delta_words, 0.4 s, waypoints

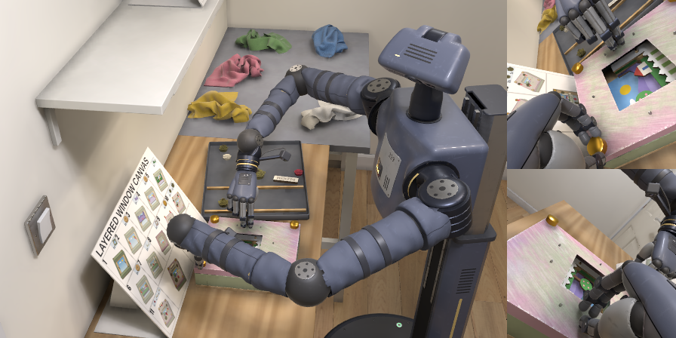R -34 1079 1250, -5 96 -26, -14 -26 -96, 2, tips 15 39 124, 24 56 125, 6 56 126, -10 40 66, -21 39 60. L -152 1081 1104, 0 100 0, -5 0 -100, 16, tips 15 -32 123, 22 -63 124, 5 -62 124, -10 -43 56, -22 -42 51. Base. Camera 1165, -1 59 81, 100 2 0

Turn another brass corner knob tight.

R right 1 down 15 away 2 tipright 1 open 21t500480503i500500500m500500500r500500500l500500500 L left 1 down 1 away 2 cw 2 close 15t500465483i498518493m501513494r500501500l501501501 B500500500
